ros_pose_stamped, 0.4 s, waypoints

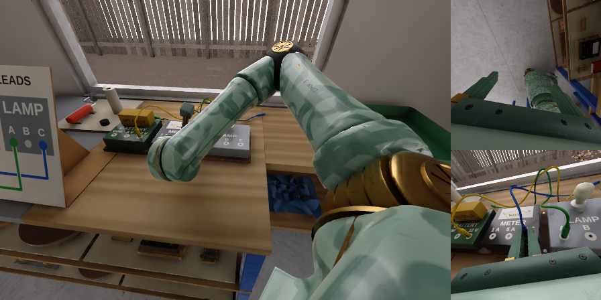R 559 -319 61, 63 -64 -44, -71 -70 -1, 9. L 488 310 184, -6 -1 -100, 0 -100 1, 110. Base. Head -52 41. Camera 221 -65 366, 47 -59 -65, -79 -62 0
right_pose: {position: {x: 0.5594, y: -0.3190, z: 0.0608}, orientation: {x: 0.782, y: -0.330, z: 0.490, w: 0.200}}
right_gripper: {position: 0.0093}
left_pose: {position: {x: 0.4875, y: 0.3103, z: 0.1844}, orientation: {x: 0.999, y: 0.000, z: -0.032, w: 0.003}}
left_gripper: {position: 0.1100}
base: {forward: 0.0000, left: 0.0000, turn_left: 0.000}
head: {pan: -0.903, tilt: 0.713}

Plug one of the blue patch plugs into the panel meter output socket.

right_pose: {position: {x: 0.5596, y: -0.3204, z: 0.0619}, orientation: {x: 0.789, y: -0.334, z: 0.478, w: 0.194}}
right_gripper: {position: 0.0000}
left_pose: {position: {x: 0.4892, y: 0.3091, z: 0.1846}, orientation: {x: 1.000, y: 0.000, z: -0.030, w: 0.002}}
base: {forward: 0.0002, left: 0.0000, turn_left: 0.000}
